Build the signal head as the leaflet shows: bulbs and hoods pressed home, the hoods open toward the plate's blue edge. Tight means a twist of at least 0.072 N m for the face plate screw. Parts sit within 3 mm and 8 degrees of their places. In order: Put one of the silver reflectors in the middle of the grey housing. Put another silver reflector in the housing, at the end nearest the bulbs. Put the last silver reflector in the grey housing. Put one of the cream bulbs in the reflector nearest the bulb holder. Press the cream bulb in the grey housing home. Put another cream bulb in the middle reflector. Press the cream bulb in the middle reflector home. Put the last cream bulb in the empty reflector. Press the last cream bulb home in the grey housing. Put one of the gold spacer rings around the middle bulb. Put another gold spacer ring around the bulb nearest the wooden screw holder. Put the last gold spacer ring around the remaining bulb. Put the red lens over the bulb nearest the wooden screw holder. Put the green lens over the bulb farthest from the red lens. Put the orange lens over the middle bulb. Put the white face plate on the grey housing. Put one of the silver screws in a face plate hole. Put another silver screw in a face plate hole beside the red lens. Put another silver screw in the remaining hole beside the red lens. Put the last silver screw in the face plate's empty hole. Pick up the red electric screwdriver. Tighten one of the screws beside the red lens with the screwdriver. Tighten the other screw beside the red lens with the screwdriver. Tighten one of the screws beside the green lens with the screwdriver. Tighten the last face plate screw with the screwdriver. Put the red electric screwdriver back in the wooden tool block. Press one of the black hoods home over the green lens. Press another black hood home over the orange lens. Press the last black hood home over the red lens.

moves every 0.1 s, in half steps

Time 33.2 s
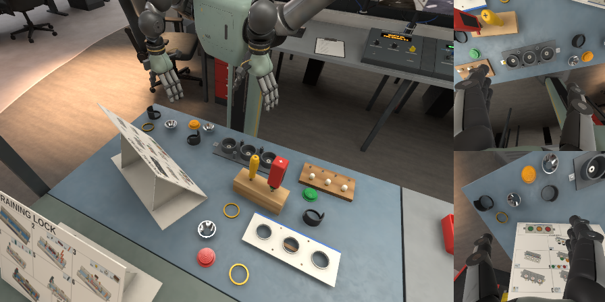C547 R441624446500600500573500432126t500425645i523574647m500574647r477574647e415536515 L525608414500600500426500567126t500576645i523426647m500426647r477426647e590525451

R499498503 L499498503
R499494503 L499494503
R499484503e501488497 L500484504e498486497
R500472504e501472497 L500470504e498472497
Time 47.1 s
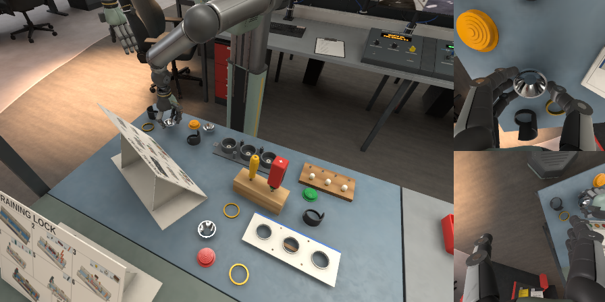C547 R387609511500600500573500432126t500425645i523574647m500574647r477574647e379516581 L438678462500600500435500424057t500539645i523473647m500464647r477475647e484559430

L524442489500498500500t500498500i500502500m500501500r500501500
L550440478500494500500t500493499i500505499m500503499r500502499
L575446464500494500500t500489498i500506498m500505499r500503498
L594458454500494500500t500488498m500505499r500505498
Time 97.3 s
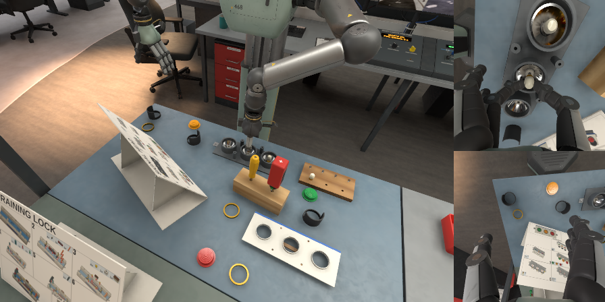C547 R430609466500600500590500456126t500425645i523574647m500574647r477574647e401516531 L528672418500600500481500402011t500515644i523422645m500486646r477422645e590562408

hold
hold
hold
hold
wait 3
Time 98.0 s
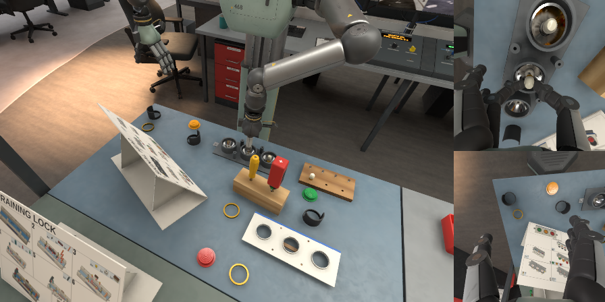C547 R430609466500600500590500456126t500425645i523574647m500574647r477574647e401516531 L528672418500600500481500402011t500515644i523422645m500486646r477422645e590562408

L500508504
L500516504
L500520504
L501518502
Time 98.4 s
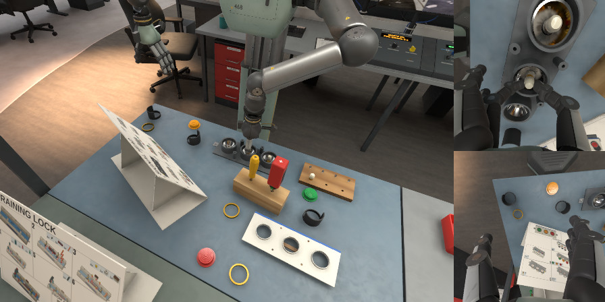C547 R430609466500600500590500456126t500425645i523574647m500574647r477574647e401516531 L528676419500600500481500402011t500515644i523422645m500486646r477422645e589564408

hold
hold
hold
L501502502t500486494m500523489
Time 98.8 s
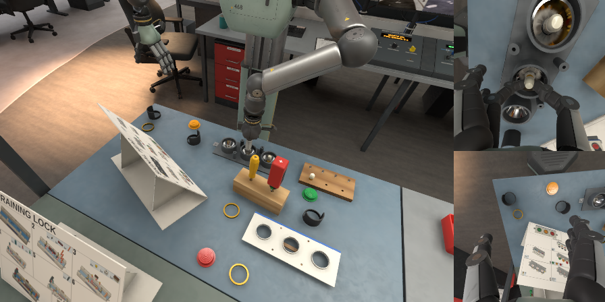C547 R430609466500600500590500456126t500425645i523574647m500574647r477574647e401516531 L528676418500600500481500402011t500515644i523422645m500486646r477422645e589564408

Lt500495498m500508497
L502502503t500501500m500500501
Lm500499500
Lt500501500
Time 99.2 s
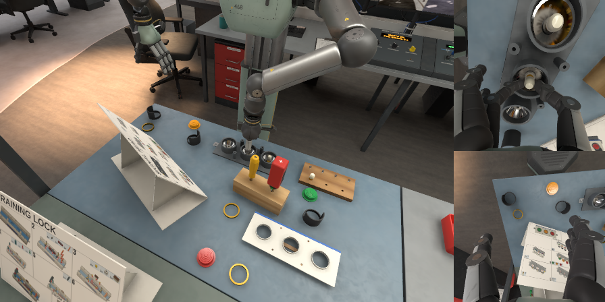C547 R430609466500600500590500456126t500425645i523574647m500574647r477574647e401516531 L528677419500600500481500402015t500517644i523422645m500484646r477422645e589565408

L503500501m500499500
L503496501t500502500m500497500
L501490502t500507500i500492496m500492500r500492496
L501482502t500510500i500486492m500492500r500486492
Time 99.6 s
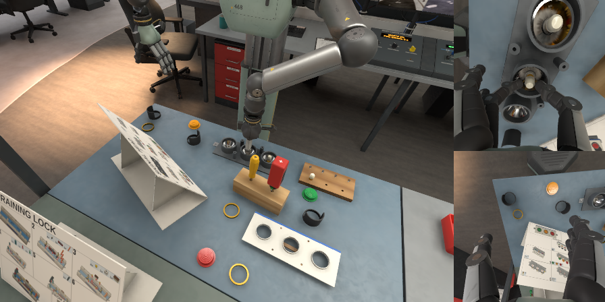C547 R430609466500600500590500456126t500425645i523574647m500574647r477574647e401516531 L528675419500600500481500402022t500520644i523419643m500480646r477418643e589564408

L501476502t500507500i500486492m500494500r500486492
L503476505i500487492m500498500r500487491
L504478510i500490493r500488491
L505482516i500492494
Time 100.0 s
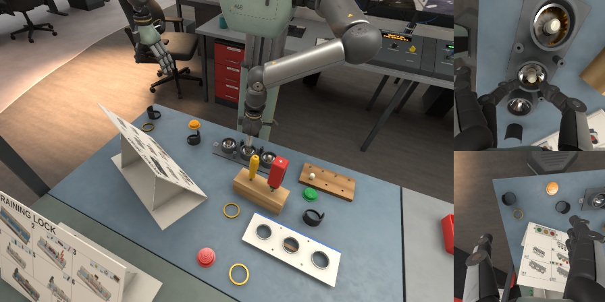C547 R430609466500600500590500456126t500425645i523574647m500574647r477574647e401516531 L528671420500600500481500402032t500526644i523404634m500476646r477402633e591562408

L507490522i500493494r500494495e499492498
L506498525
L505502523
L505506516r500499499
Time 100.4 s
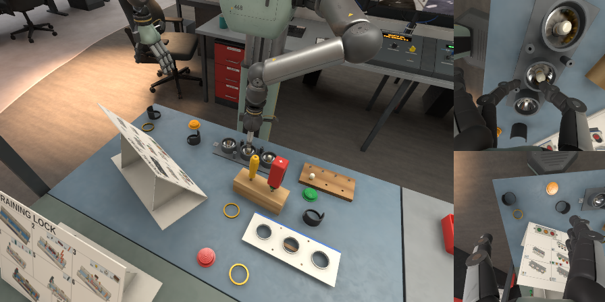C547 R430609467500600500590500456126t500425645i523574647m500574647r477574647e402516531 L529670424500600500481500402032t500526644i523398629m500476646r477398630e591561408

L503510508
L502514503
L503518501
L503520501t500501501
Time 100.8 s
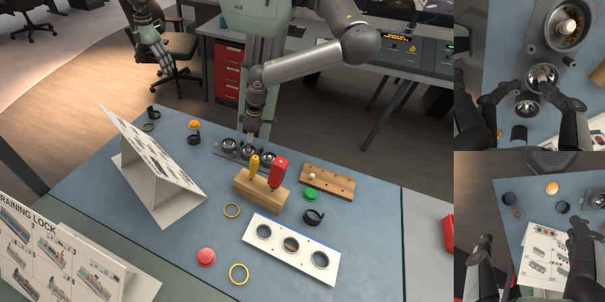C547 R430609467500600500590500456126t500425645i523574647m500574647r477574647e402516531 L529672424500600499481499402030t500524643i523398629m500476646r477398629e590563408

L502526503
L503528505t500503503
L504530507
Lt500505504
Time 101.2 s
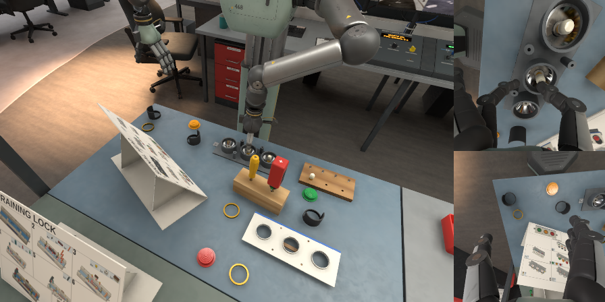C547 R430609467500600500590500456126t500425645i523574647m500574647r477574647e402516531 L529673424499600497481497402028t500522642i523398629m500476646r477398629e590563408

L504530510t500507505
L502500499500500500500t500509505m500499500
Lt500511506
Lt500507502
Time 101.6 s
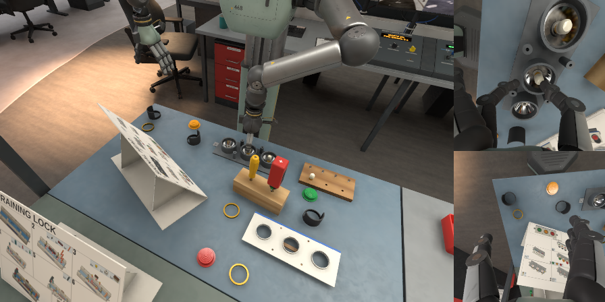C547 R430609466500600500590500456126t500425645i523574647m500574647r477574647e402516531 L529673423499600496481496402035t500528646i523398629m500476646r477398629e590563408

Lt500501499
R503498505 Lt500500499
L501490502t500497499m500501500
L501474502
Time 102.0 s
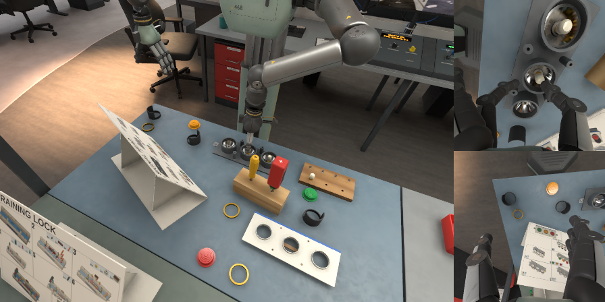C547 R430609467500600500590500456126t500425645i523574647m500574647r477574647e401516531 L529672424499600496481496402035t500528646i523398629m500476646r477398629e590563408

L505460497t500497499
L518454491503500501500
L535458480
L558466465
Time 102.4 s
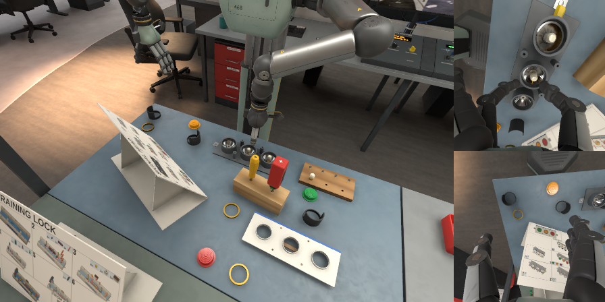C547 R430609467500600500590500456126t500425645i523574647m500574647r477574647e401516531 L534663420499600498481498402032t500526645i523398629m500476646r477398629e596557408

L580474451502500499500e582472514
L594480443e592474522
L601484438502500499500e595482530
L601488438e584484532
